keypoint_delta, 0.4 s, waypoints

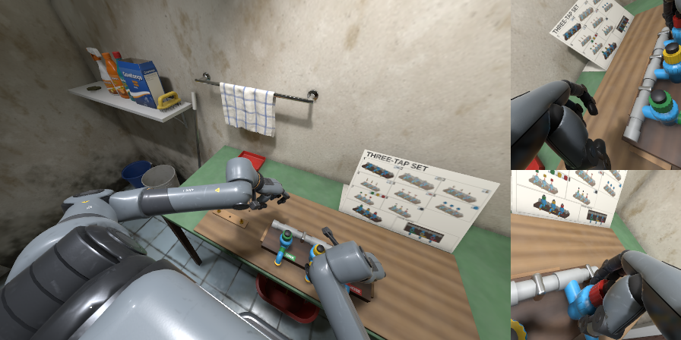R 307 595 164, 1 100 0, 99 -1 17, 49, tips 17 14 124, 26 79 125, 6 79 124, -13 40 66. L 58 522 360, 0 100 1, -90 0 -43, 22, tips 17 -20 108, 26 -73 109, 6 -44 75, -13 -40 66. Base. Camera 702, 0 69 72, 100 0 0

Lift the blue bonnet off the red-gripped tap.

R500500501510501500489501499t500506500i500494500m500495500r500501499 L500500500503500503495500499t500500500i500500500m500500500r500500500 B500500500
